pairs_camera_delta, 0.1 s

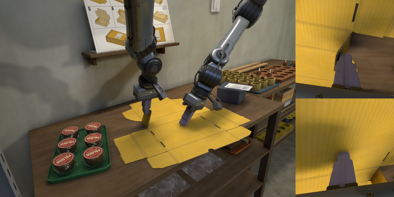R 146 96 749, -40 85 33, -62 1 -78, 0. L -8 47 749, -6 79 62, -92 20 -35, 0. Base. Camera 390, -7 -93 -36

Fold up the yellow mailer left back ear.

R: position x=+0 y=+8 z=+2 rotation rx=+0.0 ry=+0.0 rz=+0.1 | L: position x=+29 y=+13 z=+17 rotation rx=+0.0 ry=+0.1 rz=-0.2 | base forward=+0 left=+0 turn_left=+0.0
